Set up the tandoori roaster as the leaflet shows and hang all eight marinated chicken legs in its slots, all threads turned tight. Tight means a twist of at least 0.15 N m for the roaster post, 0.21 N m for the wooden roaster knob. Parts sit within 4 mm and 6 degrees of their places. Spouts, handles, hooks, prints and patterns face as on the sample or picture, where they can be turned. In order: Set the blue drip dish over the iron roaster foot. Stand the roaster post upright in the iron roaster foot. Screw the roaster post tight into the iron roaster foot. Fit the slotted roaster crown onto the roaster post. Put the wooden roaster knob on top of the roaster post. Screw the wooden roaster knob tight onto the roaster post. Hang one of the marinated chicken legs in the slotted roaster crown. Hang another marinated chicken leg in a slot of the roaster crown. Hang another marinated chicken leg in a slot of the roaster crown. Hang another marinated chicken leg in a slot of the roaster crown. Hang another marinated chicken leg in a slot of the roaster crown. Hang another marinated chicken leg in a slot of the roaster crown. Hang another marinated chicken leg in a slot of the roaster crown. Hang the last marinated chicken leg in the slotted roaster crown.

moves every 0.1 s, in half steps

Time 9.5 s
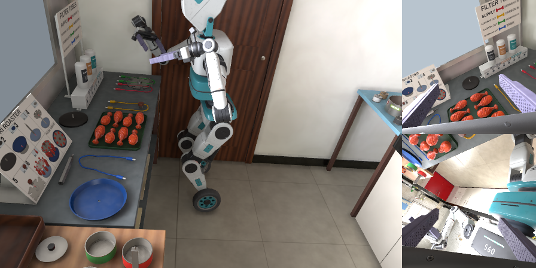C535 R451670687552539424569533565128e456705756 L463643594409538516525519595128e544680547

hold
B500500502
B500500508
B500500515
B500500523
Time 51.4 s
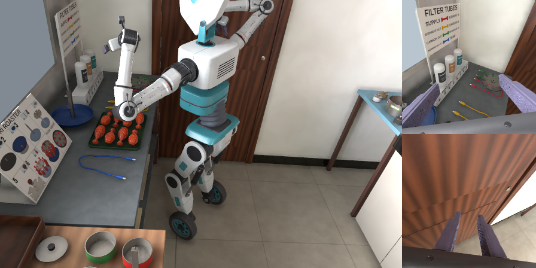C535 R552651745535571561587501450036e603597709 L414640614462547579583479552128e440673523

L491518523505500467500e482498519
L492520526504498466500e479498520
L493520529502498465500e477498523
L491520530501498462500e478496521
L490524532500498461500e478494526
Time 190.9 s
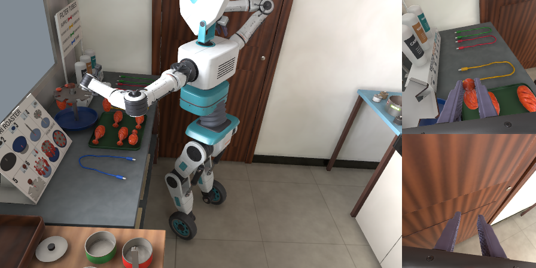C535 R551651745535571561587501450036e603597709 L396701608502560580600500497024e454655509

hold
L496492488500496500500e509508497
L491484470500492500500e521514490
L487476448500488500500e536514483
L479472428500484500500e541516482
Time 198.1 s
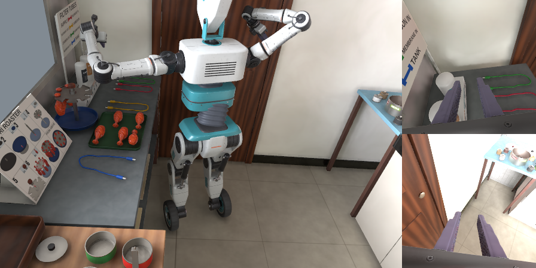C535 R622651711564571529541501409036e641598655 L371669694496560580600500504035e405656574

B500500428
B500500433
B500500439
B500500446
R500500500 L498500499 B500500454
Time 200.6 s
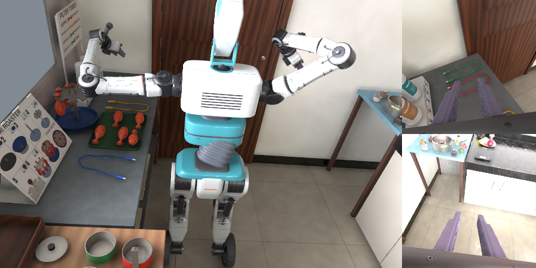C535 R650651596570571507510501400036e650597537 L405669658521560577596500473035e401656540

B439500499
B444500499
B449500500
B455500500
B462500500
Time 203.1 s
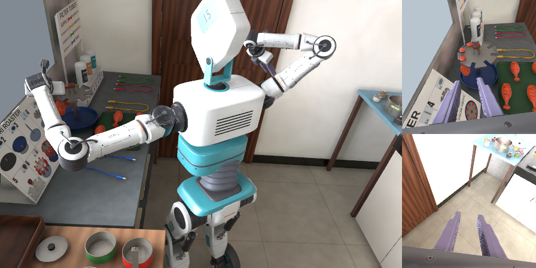C535 R605651607557571542559500419036e637597553 L363669534479560577596500526035e422656428

B500500580
B500500582
B500500583
B500500583
B500500582
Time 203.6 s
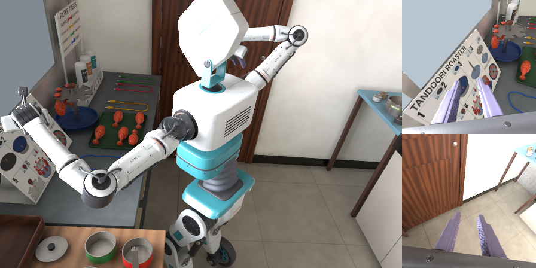C535 R564651623539571559583500445036e615597581 L362669472454560565582500558035e450656395

B500500581
B500500580
B500500577
B500500574
B500500572
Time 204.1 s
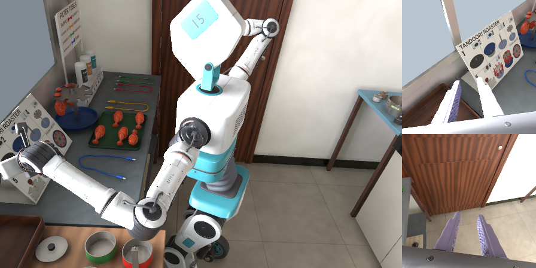C535 R526651625520571568596500472036e587597600 L378669420436560548561500579035e485656373

B500500568
B500500564
B500500559
L499500502 B500500554
B500500548
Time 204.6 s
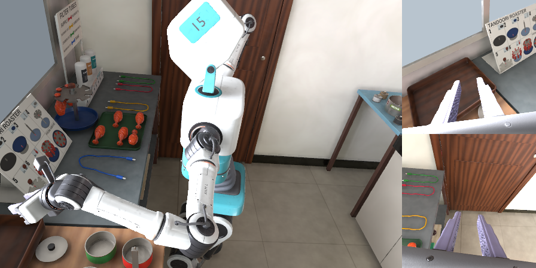C535 R500651619505571570600500493036e562597608 L398669388428560534543500590035e517656364

B500500543
B500500537
B500500531
R502500501 L499500502 B500500524
B500500517
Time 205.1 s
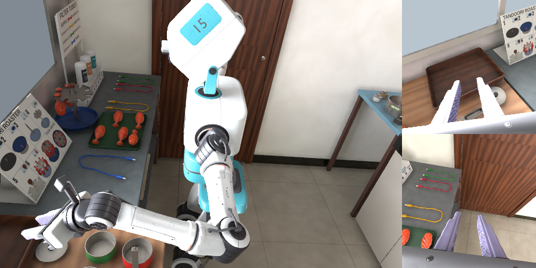C535 R484651612495571570600501507036e547597610 L415669369424560523529500596035e535656362

R502500501 L496500502 B500500510
B500500504
L500500500
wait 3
R500502500
R501506503496502502500
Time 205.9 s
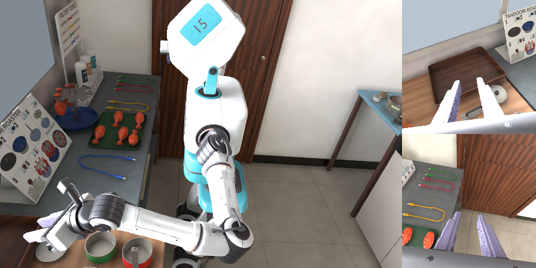C535 R482651612494571570600501508036e545597611 L417669368423560522528500596035e537656362

R501510506492504504500
R500516507489506505500
R499522509484508506500
R499530509481510506500
R497536508478512507500
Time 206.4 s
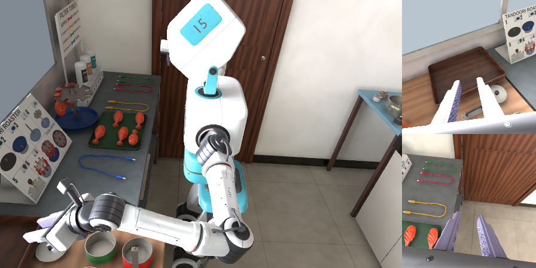C535 R482657614495579561600506501036e547604617 L417669368423560522528500596035e537656362

R494542505476514508500
R491548503473514508500e499558540
R487554498470512509500e494570544
R482560490468512507500e488572543
R478564483468512505500e479570539
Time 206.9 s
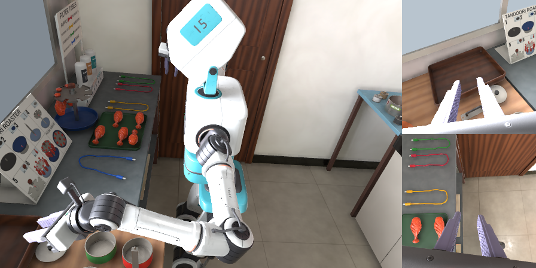C535 R479671614495592538598512486036e546621627 L417669368423560522528500596035e537656362

R472566474467510502500e470574537
R466568465468506500500e460576533
R463566455470504499500e449576528
R459564446471502497500e439574522
R458560437475498495500e428570517
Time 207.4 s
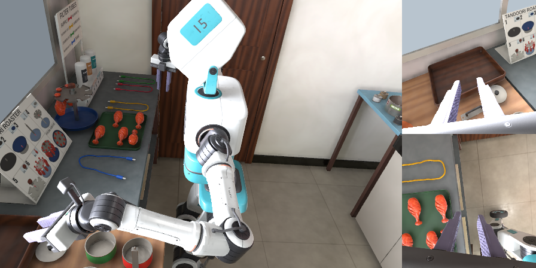C535 R471687604496599511597506477036e533641636 L417669368423560522528500596035e537656362

R458556430478496493500e419558508
R458550426484494492500e415546500
R461546423490492490500
R464540425494490491500e408524486 Le501500498
R467536427498488492500e413502479 Le501502498
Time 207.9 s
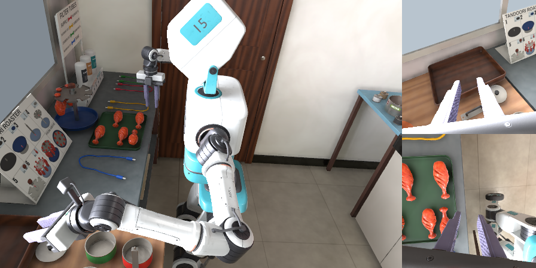C535 R460702584505600495598494483036e509655635 L417669368423560522528500596035e537656362

R470530431504488493500e410494473 Le498500499
R476528440511488495500e412492466
R478524451515488496500e421482463 Le498498499
R481520460517490497500e427474458
R481516470520492499500e434468458
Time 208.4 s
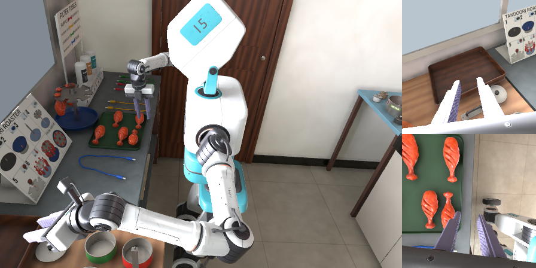C535 R452710567512599507599489493036e485651625 L417669368423560522528501596035e537656362

R482514480522492503500e443462456
R481510489524492504500e450460456
R481504496523494506500e459458457
R481502504523496506500e467458460
R482500509522498507500e473462462
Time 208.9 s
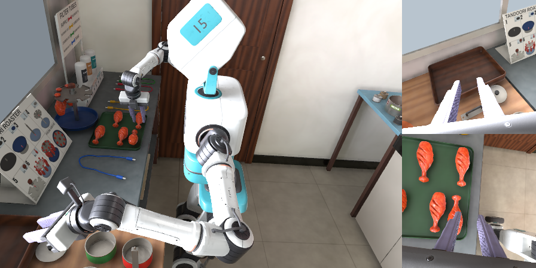C535 R447712565507595530600493498036e471639613 L417669368423560522528500596035e538656362

R483496510520498506500e478466465
R483494510517498507500e483470472
R486496510513500506500e490474479
R490496508509500504500e492480480
R494496505508500503500e493490486
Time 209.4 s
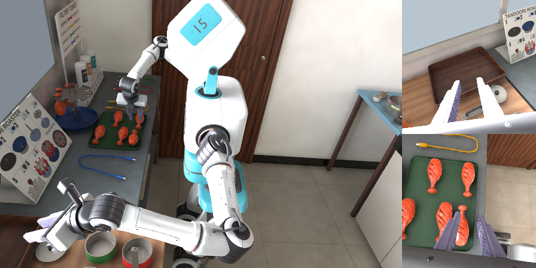C535 R443711567502590543600499498036e467632606 L417669368423560522528500596035e538656362

R498498503e497494493
R499500502
hold
R500500500
hold
R498502499
R496504495504500501500
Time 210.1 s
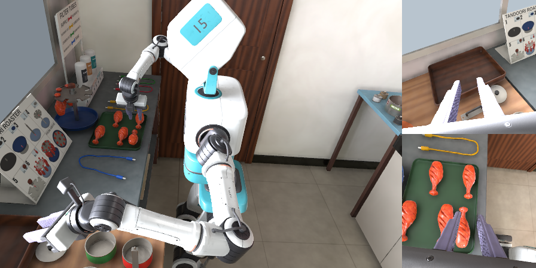C535 R442711568501589545600500498036e467631605 L417669368423560522528500596035e538656362

R490506490507498500500
R481512482513498499500
R472518476517500500500
R465524469522500500500
R460526463524500500500e452516400
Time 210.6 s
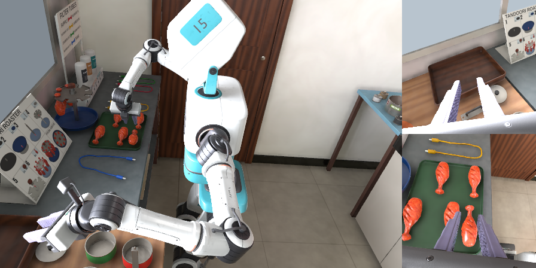C535 R436715562501582557600500498036e457633590 L417669368423560522528501596035e538656362

R458528459526500501500e459508385
R459526460524500500500e469516389
R465520466521500502500e479528413
R474516475516498501500e488528436
R483512486510498500500e493520457
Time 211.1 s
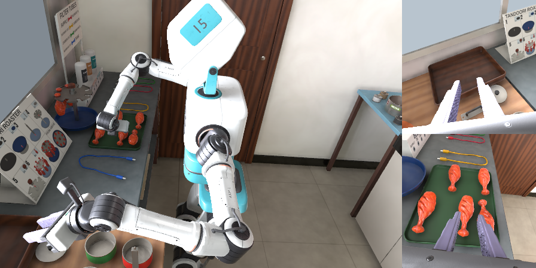C535 R426721553502568573600500497036e449639564 L417669368423560522528500596035e537656362

R490506490504498501500
hold
hold
R500508500500500500500
R500516500
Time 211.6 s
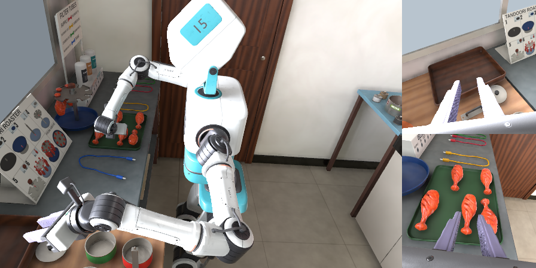C535 R425722552501566575600500498036e449641561 L417669368423560522528500596035e537656362

R500528500
R500538500
R500544500500502500500
R500544500
R500540500
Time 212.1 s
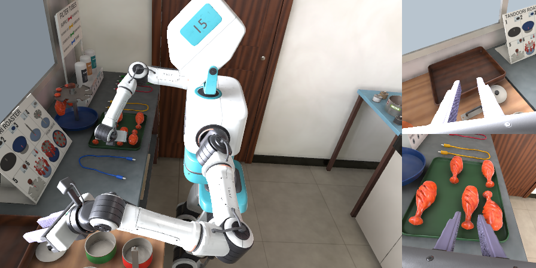C535 R425733552502565576600500497036e448648558 L417669368423560522528500596035e537656362

R500534500
R500526500
R501520498
R500512500
R500506500
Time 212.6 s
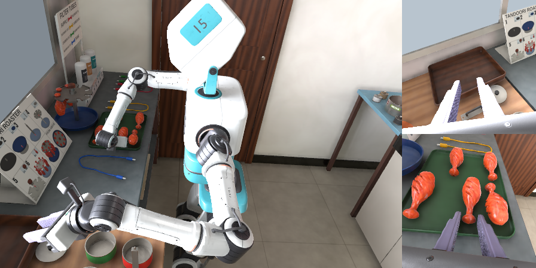C535 R425740552502565576600500497036e448652557 L417669368423560522528500596035e537656362

hold
hold
hold
R500500500500500500497
hold
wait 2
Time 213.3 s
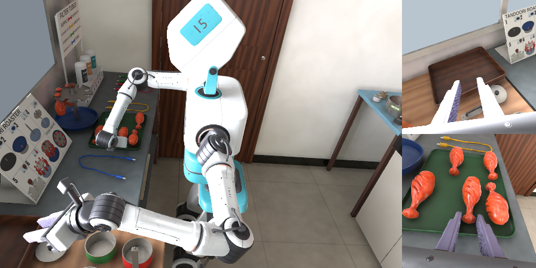C535 R425740552502566575600500497033e448653557 L417669368423560522528500596035e537656362

R500500500500500500497
hold
R500500500500500500497
hold
R500500500500500500497
hold
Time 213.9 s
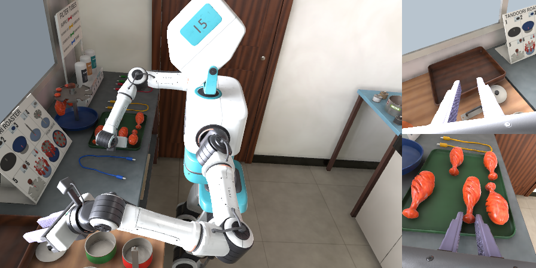C535 R425740552502566575600500497026e448653557 L417669368423560522528500596035e537656362

R500498500497500501500
R500494500494500501500
R499490504487500501497
R498484506478500500500
R500478507471500500500
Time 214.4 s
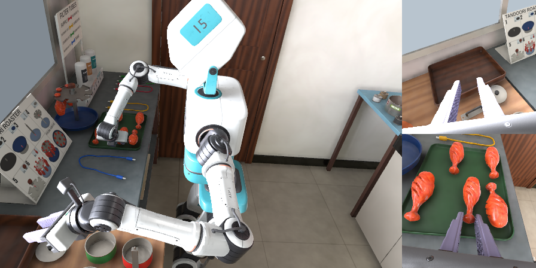C535 R425737552502575566600500498025e449648564 L417669368423560522528500596035e537656362

R500476507468500500500
R502474508466502501500
R500474507466502501500
R500474507466500501500
R501474506466500501500
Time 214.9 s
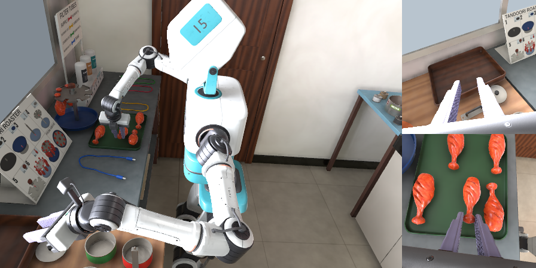C535 R425730554501593537600500497025e455639589 L417669368423560522528500596035e537656362

R501474506466500501500
R500474507467500499500
R500474507467500499500
R501476506466500501500
R501476506466500501500e552508562
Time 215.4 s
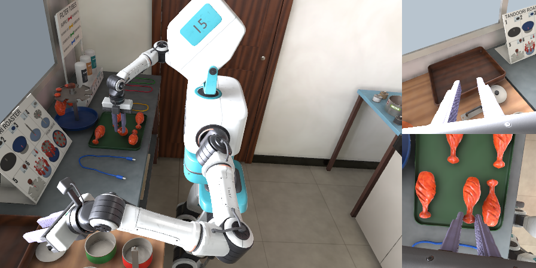C535 R425723556500600504600500498025e468639610 L417669368423560522528500596035e537656362

R501478506466500501500e552508555
R499480504466500501500
R501482503464500500500
R501482503464500500500
R501482503466500501500
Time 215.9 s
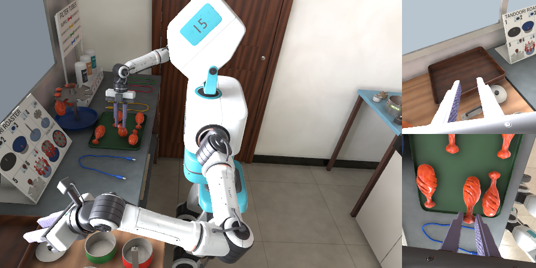C535 R425718557499596473600500498025e482644623 L417669368423560522528500596035e538656362

R501478503466500501500
R501472503466500501500
R499466502466500501500
R499460502466502501500
R500454500466500501500
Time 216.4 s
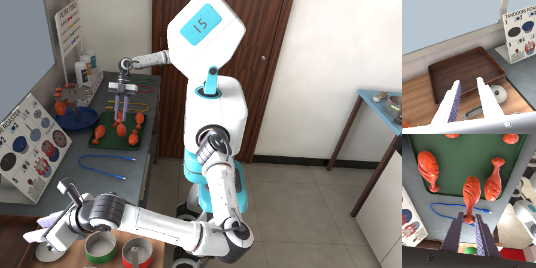C535 R425709558498580440600500497025e493649630 L417669368423560522528500596035e538656362

R500454500466500501500
R500462500473500501500
R500472500483500500500
R500482500490500500500
hold
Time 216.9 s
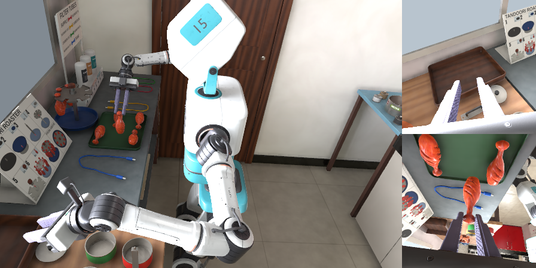C535 R425701558498567426600501497025e497651631 L417669368423560522528500596035e538656362

hold
hold
hold
R496492507498506499500
R490482515498512499500
R479468527500522500500
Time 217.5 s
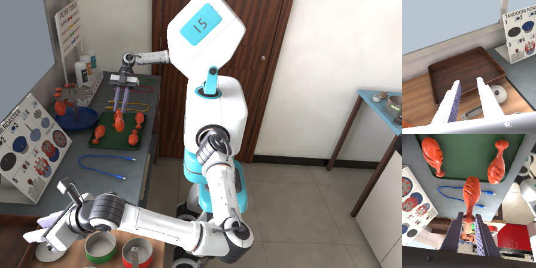C535 R424699559495567426600500493025e499651632 L417669368423560522528500596035e538656362

R471458536500530500500 L500500500
R467458545500534500500
R462464552500536500500
R457478556500536500500
R453488558499536502500
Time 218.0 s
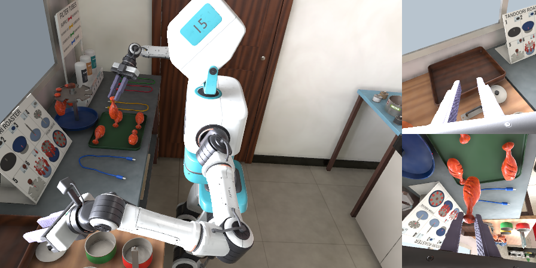C535 R414690572472567431592500462025e506650634 L417669368423560522528500596035e537656362

R454496561499536502500
R455500563500538500500
R453500562500538500500
R453500562500536500500
R453500562500536500500
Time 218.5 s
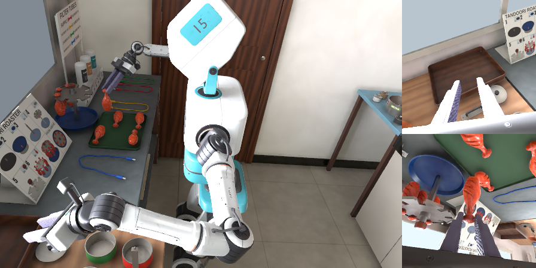C535 R401689589450567445573500432025e509650635 L417669368423560522528500596035e537656362

R453500562500536500500
R453498562500536500500e495492497
R454498561500538500500e492492497
R453498562502538501500e491492496
R451500561502536501500
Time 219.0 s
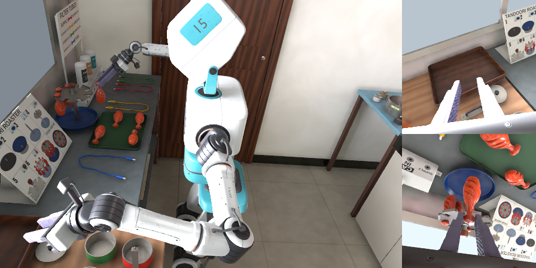C535 R388689607434567466545500411025e507649635 L417669368423560522528500596035e538656362

R449498557499536502500
R448500554500538500500
R443500548500538500500
R439500541499536502500
R438510528500536500500
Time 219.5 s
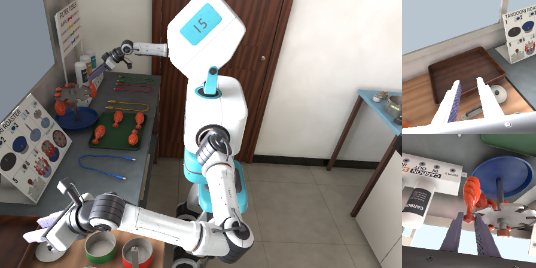C535 R371690622426567493509499400025e497646631 L416669368423560522528500596035e538656362

R441516516500534500500
R452518499502526501500
R469518486502520501500
R482512476
R491506470500504500500
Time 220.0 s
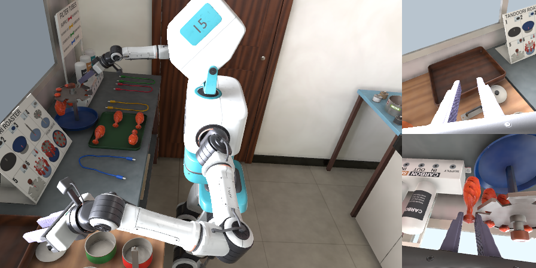C535 R361694619426566508490500401025e485645625 L416669368423560522528500596035e537656362

R496504466e488492492
R498502464e488490492
R497500469
R498504474
R500506486
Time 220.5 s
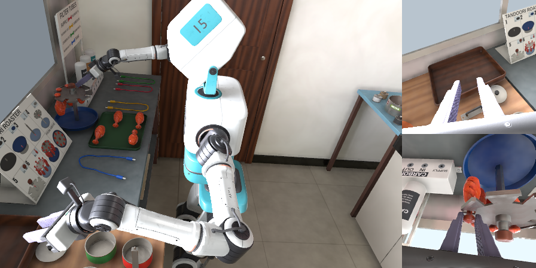C535 R360695611426567508489500401025e483643623 L416669368423560522528500596035e537656362

R499504494500500500511
hold
hold
hold
hold
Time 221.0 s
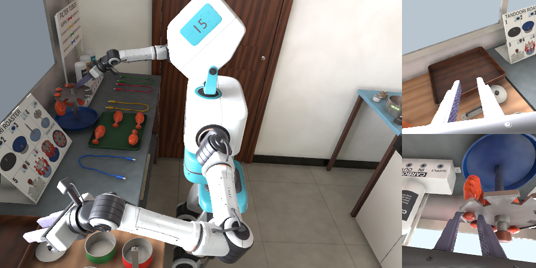C535 R360695611426567508489500401036e482644623 L416669368423560522528500596035e537656362

hold
hold
hold
R503496499
R503490499
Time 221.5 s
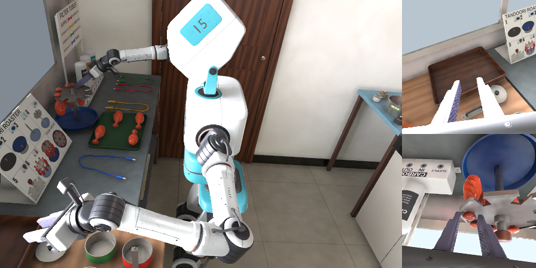C535 R360695611426567508489500401036e483643623 L416669368423560522528500596035e537656362

R507482497500496500500
R512478493500492500500
R524478490499486502500
R536480483497478501500
R547486481498472499500
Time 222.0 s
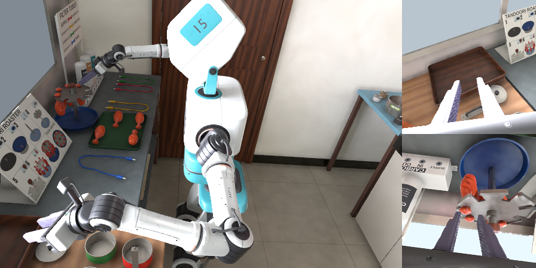C535 R366689608425566497503499400036e489643627 L417669368423560522528500596035e537656362

R556492475500468500500
R561496471499466502500
R563498471499464502500
R563500471497462501500
R563500471498462499500
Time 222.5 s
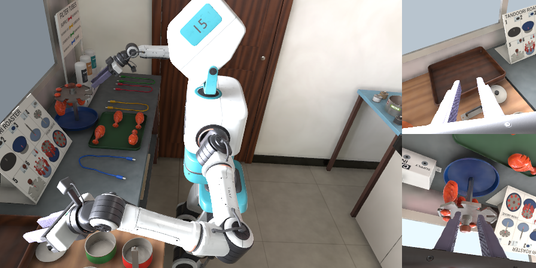C535 R382688601428565475532499405036e504648633 L417669368423560522528500596035e537656362

R564502473500462500500
R561506474499462502500
R560516473497462501500
R557524476497462501500
R553534478500464500500
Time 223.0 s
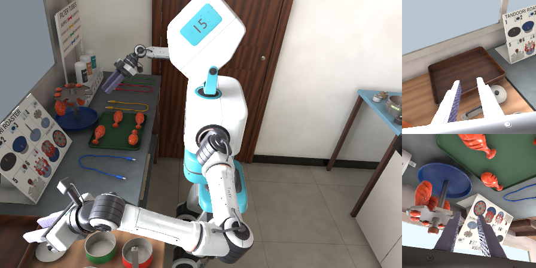C535 R400692593443564449566498425036e513651636 L417669368423560522528500596035e537656362

R551542479500464500500
R550546480499462502500
R550548480499462502500
R550548480500462500500
R550548480500462500500
